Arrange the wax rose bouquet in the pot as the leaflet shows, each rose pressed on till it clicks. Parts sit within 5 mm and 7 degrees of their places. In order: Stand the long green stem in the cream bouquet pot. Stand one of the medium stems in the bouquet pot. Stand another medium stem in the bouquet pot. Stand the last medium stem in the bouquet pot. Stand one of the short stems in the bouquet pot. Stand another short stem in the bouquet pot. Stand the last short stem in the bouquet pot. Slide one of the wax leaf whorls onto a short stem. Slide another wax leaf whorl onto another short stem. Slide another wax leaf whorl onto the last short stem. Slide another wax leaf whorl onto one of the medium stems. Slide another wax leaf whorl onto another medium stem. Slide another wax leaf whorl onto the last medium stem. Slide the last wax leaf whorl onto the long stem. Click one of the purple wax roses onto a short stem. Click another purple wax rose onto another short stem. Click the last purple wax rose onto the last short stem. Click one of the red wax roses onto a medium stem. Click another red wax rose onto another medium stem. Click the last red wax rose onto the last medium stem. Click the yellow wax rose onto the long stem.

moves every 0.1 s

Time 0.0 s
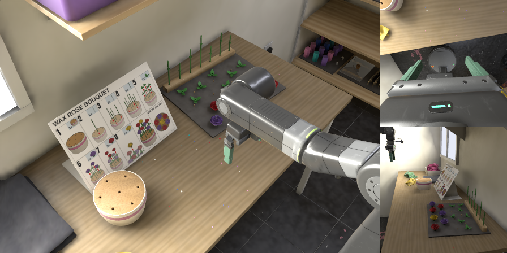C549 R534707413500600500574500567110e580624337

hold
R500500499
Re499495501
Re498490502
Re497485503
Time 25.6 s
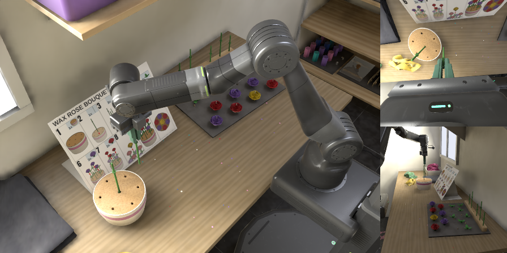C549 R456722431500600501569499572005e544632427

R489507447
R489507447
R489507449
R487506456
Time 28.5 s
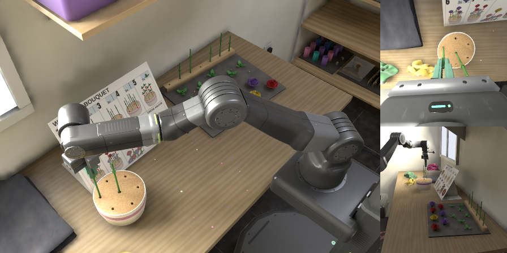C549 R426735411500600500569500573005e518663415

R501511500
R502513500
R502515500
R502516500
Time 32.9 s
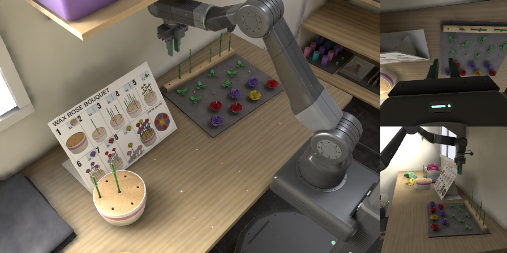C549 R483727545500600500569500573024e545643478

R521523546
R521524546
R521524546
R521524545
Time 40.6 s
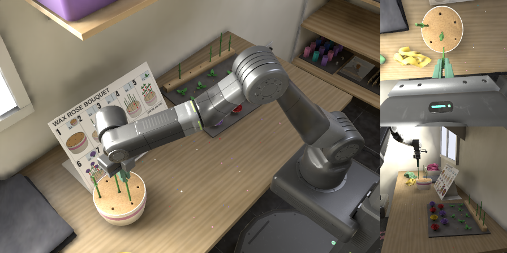C549 R450732406500600500569500573005e537640414

hold
hold
hold
R503501499
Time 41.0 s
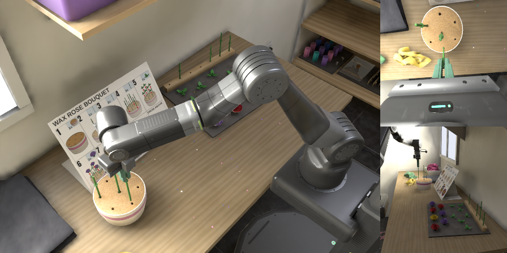C549 R451732406500600500569500573005e537640414

R504504498
R504505498
R502505500
R501506500
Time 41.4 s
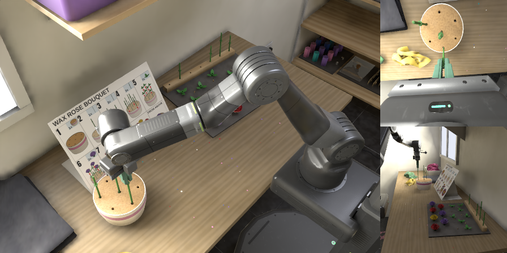C549 R452734406500600500569500573005e537640414

R501508500
R502511500
R502513501
R501515501
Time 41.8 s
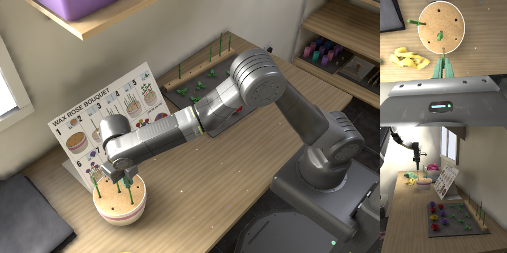C549 R452740406500600500569500573005e536641414

R501516500
R501514500
R501510500
hold
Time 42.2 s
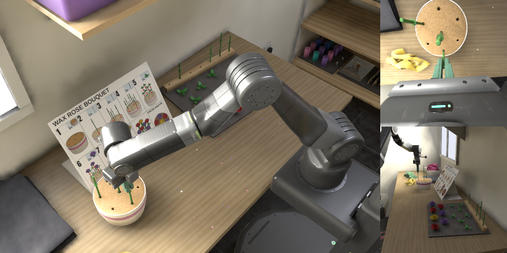C549 R451745406500600500569500573005e534644413

R502501501
hold
hold
R501501500500500500519
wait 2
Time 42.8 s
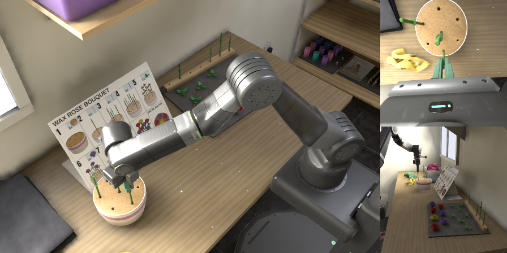C549 R452745406500600500569500573005e534643413

hold
hold
hold
hold
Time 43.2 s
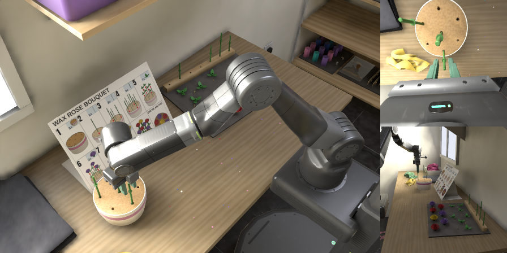C549 R452746406500600500569500573024e534644413

hold
hold
hold
hold
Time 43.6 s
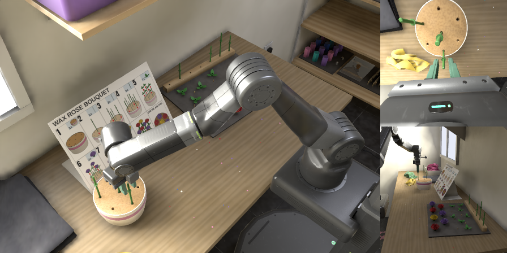C549 R452746406500600500569500573024e534644413

R501498501
hold
R502498500
hold
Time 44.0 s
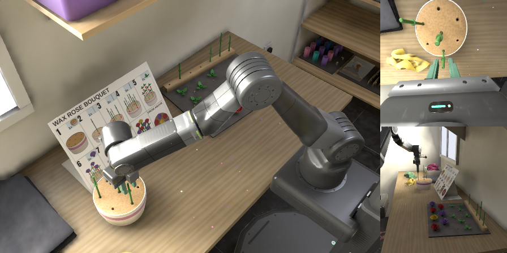C549 R452745406500600500569500573024e534643413

hold
R501489500
R501479501
R502472503
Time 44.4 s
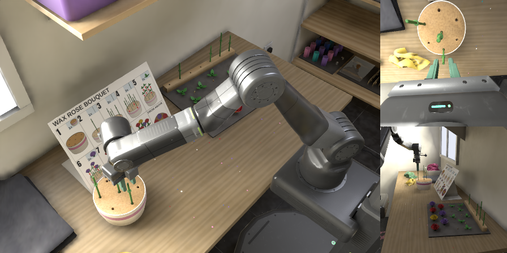C549 R452740406500600500569500573024e535642414

R504474508
R509483520
R515494533
R518500543
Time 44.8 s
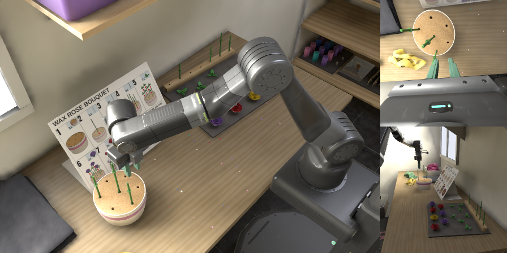C549 R456734416500600500569500573024e540637418

R520502549
R522502551
R522502551
R522502551
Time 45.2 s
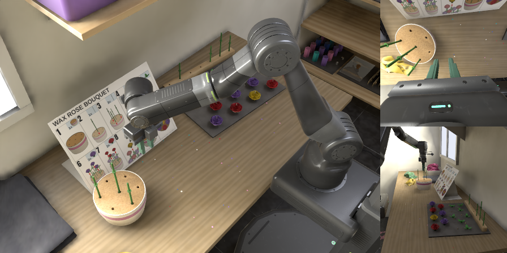C549 R464736438500600500569501573024e545632428

R522502552
R522502552
R522502551
R522502551
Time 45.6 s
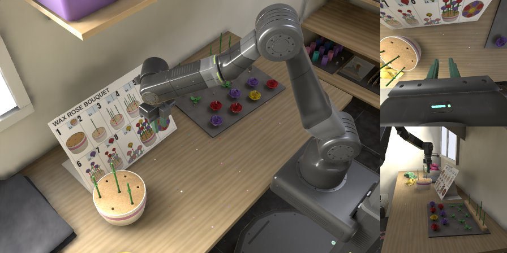C549 R473737460500600499569500573024e549629438

R521501551
R522502551
R522502551
R522502551
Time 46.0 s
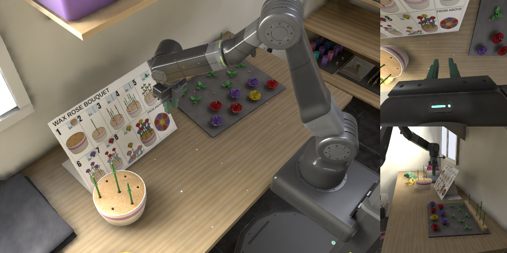C549 R482738482500600499569501573024e552628447

R522502551
R522502551
R522502551
R522502551
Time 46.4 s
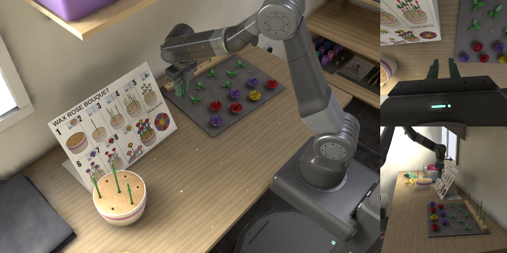C549 R491739505500600499569501573024e553629458

R521502551
R521502551
R522502550
R522502550
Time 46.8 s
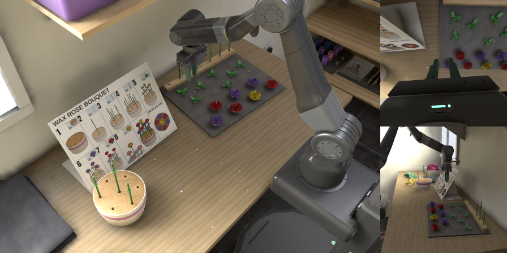C549 R500740527500600499569501573024e554632469

R521502551
R521502551
R522502550
R522502550
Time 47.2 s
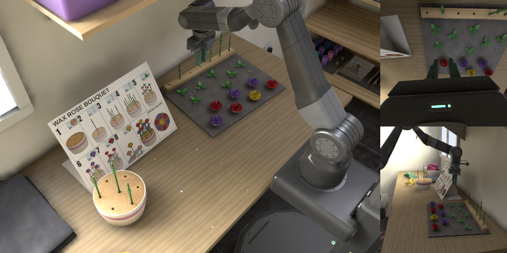C549 R509742549500600499569501573024e556637481

R521502551
R521502551
R521502550
R521502550
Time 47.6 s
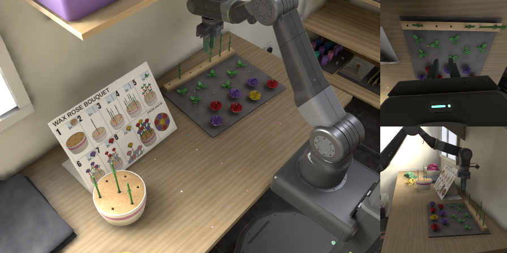C549 R517743571500600499569501573024e557645495

R521502550
R521502550
R521502550
R520502549
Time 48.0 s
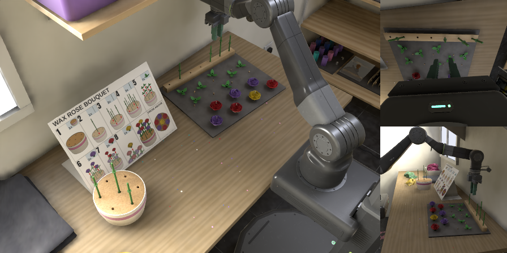C549 R525744591500600499569501573024e559657509

R519502547
R516502537
R511501525
R505499511
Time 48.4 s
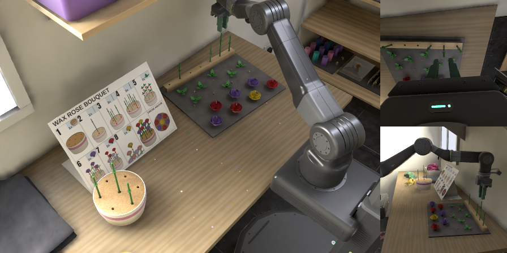C549 R532745607500600499569501573024e561672520

hold
R500499498
hold
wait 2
R499499498
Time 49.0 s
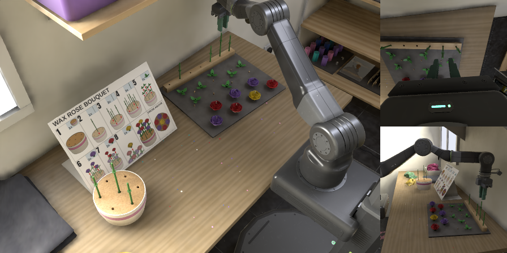C549 R532745608500600500569500573024e561673521

R498499497
hold
hold
hold
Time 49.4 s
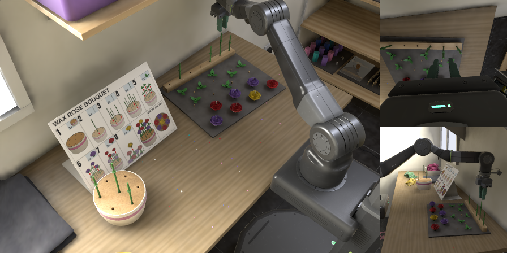C549 R532745608500600500569500573024e561673520

R500506499
R499514498
R499523498
R500525498
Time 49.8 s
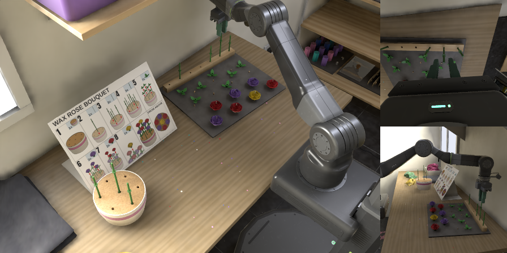C549 R532752608500600500569500573024e560674521

R501519499
R501510499
hold
R500500498
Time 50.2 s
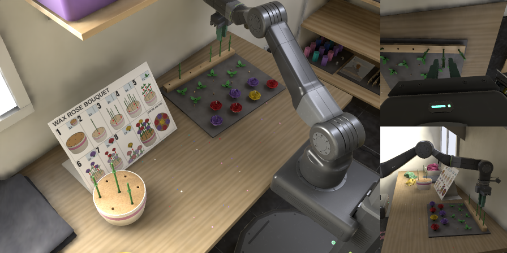C549 R532757608500600500569500573024e560676522

R500499498500500500476
hold
hold
hold
hold
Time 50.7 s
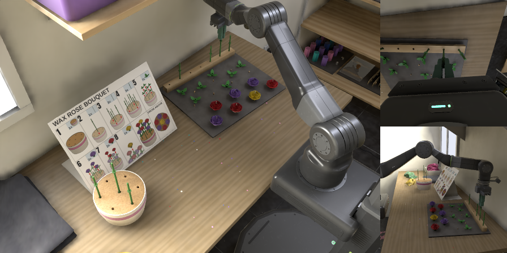C549 R532757608500600500569500573005e560676522

hold
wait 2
R500488499500500500504
R500478498
R499471495
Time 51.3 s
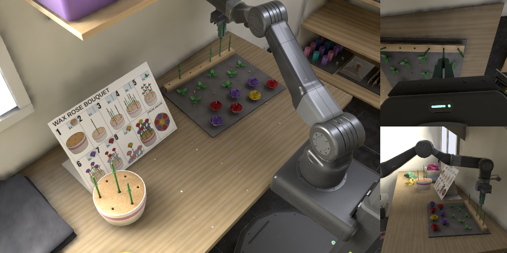C549 R532752608500600500569500573005e560675521

R499472488
R496479474
R493488460
R487492450
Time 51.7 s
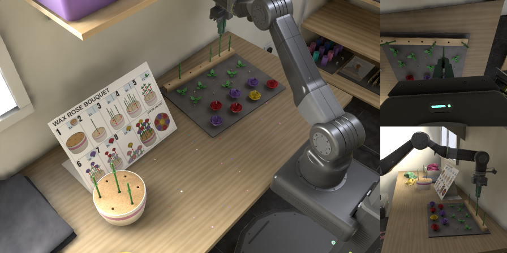C549 R530744598500600500569500573005e561662513

R483492447
R479492448
R476492449
R474493450
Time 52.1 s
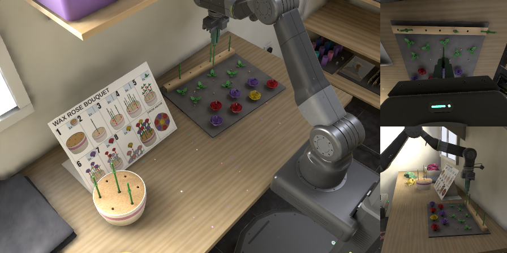C549 R521741576500600500569500573005e559647499

R473493450
R473493450
R474492450
R474492450
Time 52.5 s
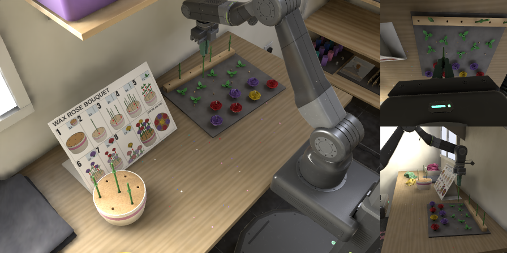C549 R510738555500600500569500572005e556639485

R474493450
R474493451
R474493451
R474493451
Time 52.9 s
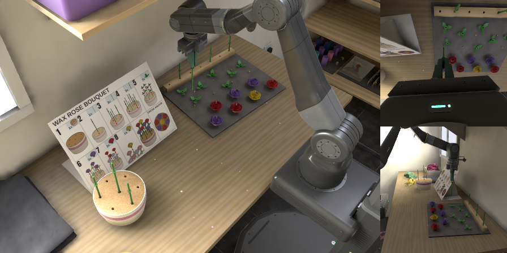C549 R498736534500600500569500572005e554634473

R474493450
R474494450
R474495451
R474497451
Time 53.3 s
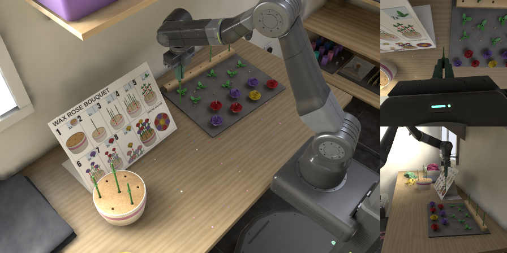C549 R488733515500600500569500573005e551631462

R474497451
R475498450
R475498450
R474498451
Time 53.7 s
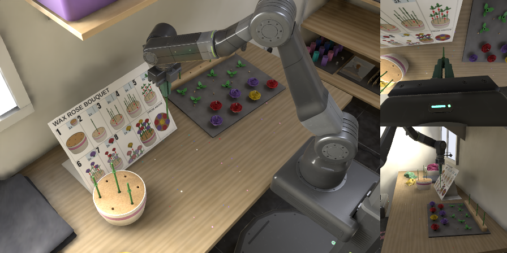C549 R475733491500600500569500573005e548631452

R474498451
R474498451
R475499451
R474498451
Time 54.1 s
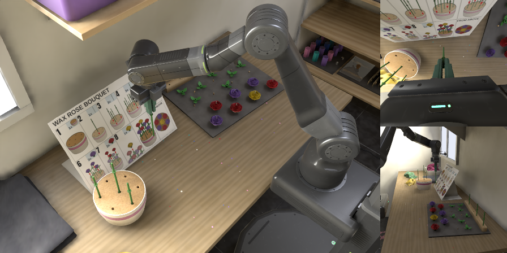C549 R463732470500600500569500572005e543633443

R474498451
R475498451
R475498451
R475498452
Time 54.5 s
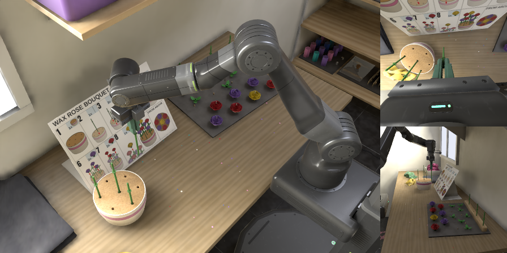C549 R452732448500600500569500573005e536638434

R476499454
R482499464
R488499475
R495498488
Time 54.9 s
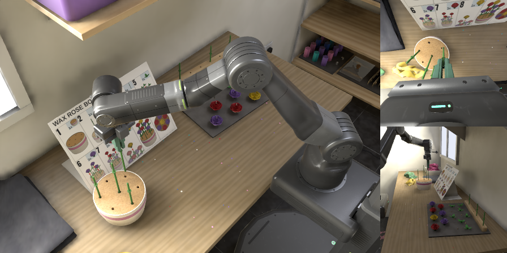C549 R444732434500600500569500573005e531643426

R499499496
hold
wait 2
R502498500
R503498501
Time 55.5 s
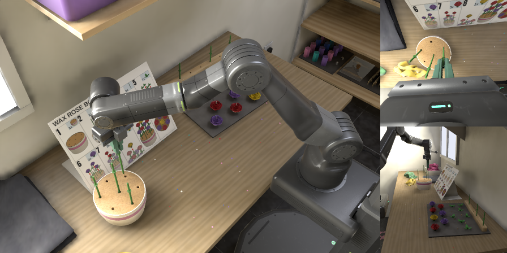C549 R442732432500600500569500573005e531644426

hold
R502499501
hold
hold
R503502499
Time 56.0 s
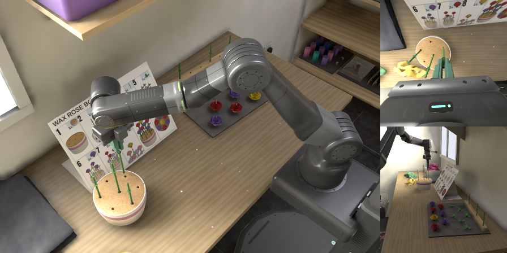C549 R443732432500600500569500573005e531644426

R505505498
R504505498
R503505499
R502507500
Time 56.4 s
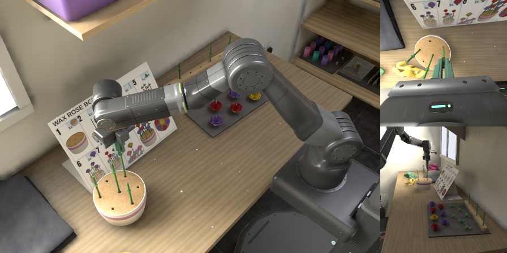C549 R444734431500600500569500573005e531644426

R501508500
R501510500
R502513500
R502516500
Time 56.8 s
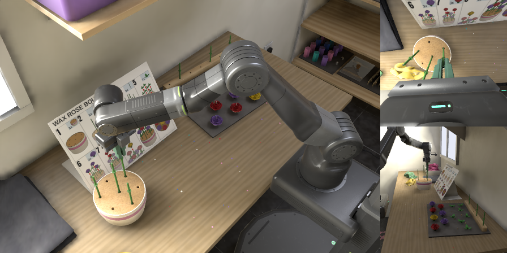C549 R444739431500600500569500573005e530645425

R502517500
R501514500
R501509500
R502504500
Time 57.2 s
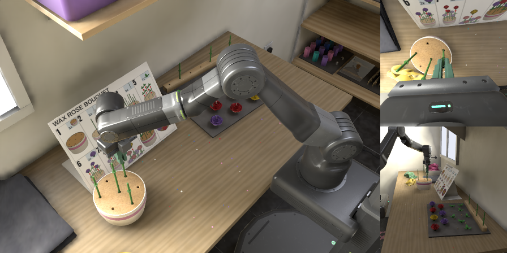C549 R444745431500600500569500573005e528647425

hold
hold
hold
R501501500500500499519
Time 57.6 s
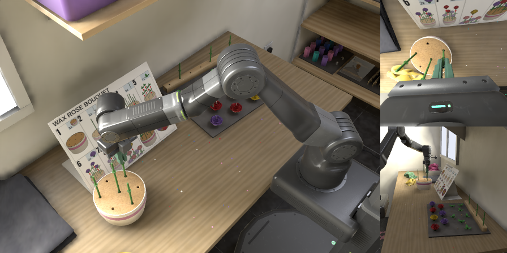C549 R444745431500600500569501573005e528647425

hold
hold
hold
hold
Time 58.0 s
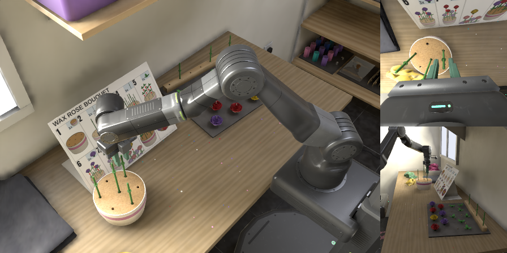C549 R444746431500600500569500573024e527648425

hold
hold
hold
hold
